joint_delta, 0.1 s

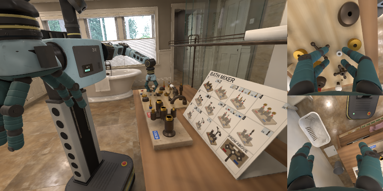R joints -36 85 63 115 -82 115 113, 344 -428 304, 0 0 -100, 0 100 0, 112, tips 19 -66 131, 19 66 131, -19 66 131, -19 -66 131. L joints 65 99 -88 122 81 -69 28, 329 418 71, 1 -1 -100, -100 -6 -1, 31, tips 19 24 131, 19 -23 131, -19 -23 131, -19 23 131. Torso joints 650. Base. Camera 586 -577 416, -30 89 -36, 95 29 -7

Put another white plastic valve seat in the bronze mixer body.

R499500498500498498499500 L530540447475507524445499t500500500i500500500m500500499r500500500 T501 B500500500
